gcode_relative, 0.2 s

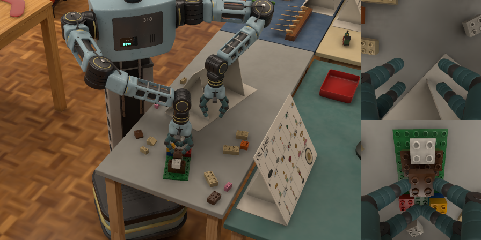R 455 57 86, -2 -4 -100, -41 -91 4, 25, tips 18 -19 130, 19 22 131, -19 5 125, -19 -5 126. L 313 253 111, 0 0 -100, -38 -92 0, 43, tips 18 30 131, 19 -29 131, -19 -29 131, -19 30 131. Base. Camera 1936 -447 1429, -75 26 -61, 32 95 1

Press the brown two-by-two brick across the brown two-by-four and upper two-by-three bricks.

T1 G91 G1 X0.1 Y0.2 Z-3.5 A0.0 B0.0 C0.2 S10.0
T2 G91 G1 X0.0 Y0.0 Z0.0 A0.0 B0.0 C0.0 S42.6
